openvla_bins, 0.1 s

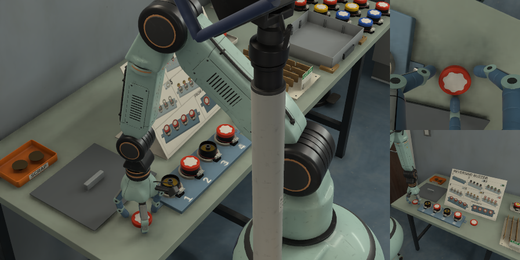R -138 222 1612, 0 78 62, -73 43 -54, 68, tips 0 -42 147, 36 21 146, -36 21 146. Base. Camera 1996, 1 -78 -62

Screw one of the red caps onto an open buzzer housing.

128 128 128 128 128 128 122 128 128 128 128 128 128 128 128 128 128 128 128
